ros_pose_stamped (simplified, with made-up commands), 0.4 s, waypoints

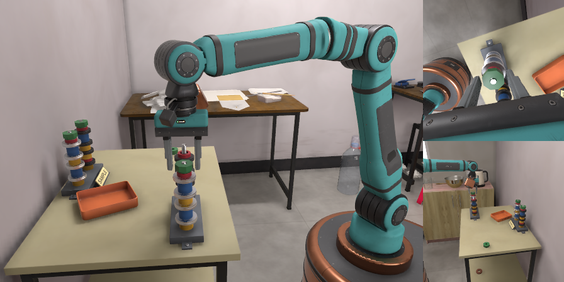R 735 346 188, -1 0 -100, 100 2 -1, 51. Camera 668 1002 489, 1 -94 -35, -100 0 -1
pose: {position: {x: 0.7346, y: 0.3461, z: 0.1877}, orientation: {x: -0.701, y: -0.714, z: 0.002, w: 0.002}}
gripper: {position: 0.0510}

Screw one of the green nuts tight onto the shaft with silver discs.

pose: {position: {x: 0.7344, y: 0.3459, z: 0.1877}, orientation: {x: -0.246, y: -0.969, z: 0.001, w: 0.000}}
